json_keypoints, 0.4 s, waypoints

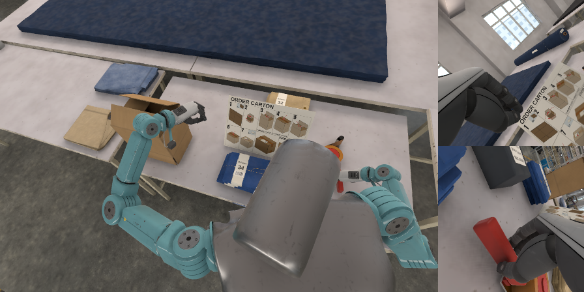R 280 -417 804, 32 -11 -94, 31 95 0, 17, tips 16 32 124, 21 64 126, 4 64 125. L 505 162 1196, 23 -41 -88, -44 77 -47, 0, tips 13 -43 122, 23 -50 125, 4 -50 125. Base. Camera -7 122 1850, 50 0 -87, -19 -98 -11
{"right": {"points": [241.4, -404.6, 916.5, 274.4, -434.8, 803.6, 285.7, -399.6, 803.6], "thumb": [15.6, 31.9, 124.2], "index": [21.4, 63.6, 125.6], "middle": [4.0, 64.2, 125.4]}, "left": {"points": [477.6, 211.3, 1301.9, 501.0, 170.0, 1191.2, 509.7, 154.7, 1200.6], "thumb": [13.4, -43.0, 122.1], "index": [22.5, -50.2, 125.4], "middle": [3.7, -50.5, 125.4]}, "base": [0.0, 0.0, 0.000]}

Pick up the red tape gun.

{"right": {"points": [255.7, -408.7, 969.1, 291.1, -431.7, 856.2, 297.8, -410.8, 856.2], "thumb": [16.5, 47.1, 119.3], "index": [20.8, 52.5, 122.3], "middle": [3.9, 57.4, 122.9]}, "left": {"points": [477.5, 211.5, 1301.9, 500.9, 170.2, 1191.2, 509.6, 154.8, 1200.6], "thumb": [14.4, -43.9, 122.1], "index": [21.8, -49.1, 125.4], "middle": [4.0, -49.5, 125.2]}}
